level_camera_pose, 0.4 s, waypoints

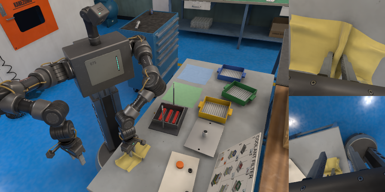R -380 798 533, 1 100 0, -84 0 54, 51. L -168 1027 709, 0 100 0, -54 0 -84, 21. Base. Camera 1041, -6 64 77, 100 9 0
R405699383501600500416500554051 L458757427500600500446500416021 B500500500

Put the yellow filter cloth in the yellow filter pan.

R405700383500600500416500554051 L459757427500600500446500416007
